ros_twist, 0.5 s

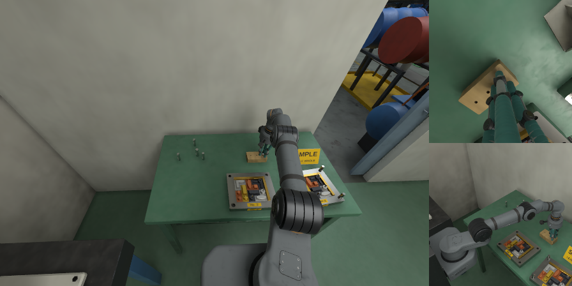R 714 -169 868, 2 0 -100, 0 -100 0, 21. Base. Camera 20 165 1695, 70 -3 -72, -4 -100 0

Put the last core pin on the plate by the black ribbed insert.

twist: {linear: {x: 0.001, y: 0.000, z: 0.000}, angular: {x: 0.00, y: 0.00, z: 0.00}}
gripper: {position: 0.000}
cmd_vel: {linear: {x: 0.000, y: 0.000}, angular: {z: 0.000}}
